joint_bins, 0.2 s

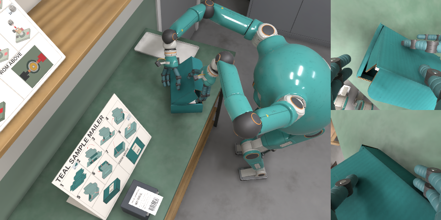R joints 128 60 -80 86 -53 64 -74, 576 -6 92, -3 61 -80, 54 -66 -52, 88, tips 0 -53 145, 12 52 146, -12 52 146. L joints 152 69 -84 124 -83 80 24, 474 71 161, 46 -12 -88, 34 -89 30, 106, tips 0 61 146, 12 -62 147, -12 -62 146. Torso joints 303. Base. Camera 575 908 1199, 3 -57 -82, -100 1 -4

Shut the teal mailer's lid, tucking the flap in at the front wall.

128 128 128 128 128 128 128 178 128 128 128 128 128 128 128 128 128 134 119 142 125 139 158 118 218 128 128 128 128 128 128 128 128 128 127 128 128 128
